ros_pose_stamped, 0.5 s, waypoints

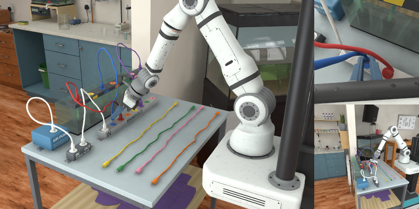R 674 40 74, 55 33 -77, 50 -86 0, 12. Camera -60 984 671, 44 -79 -42, -87 -50 2
pose: {position: {x: 0.6741, y: 0.0397, z: 0.0745}, orientation: {x: -0.907, y: -0.245, z: -0.330, w: 0.091}}
gripper: {position: 0.0119}

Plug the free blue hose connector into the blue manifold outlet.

pose: {position: {x: 0.6741, y: 0.0397, z: 0.0747}, orientation: {x: -0.907, y: -0.245, z: -0.330, w: 0.092}}
gripper: {position: 0.0004}
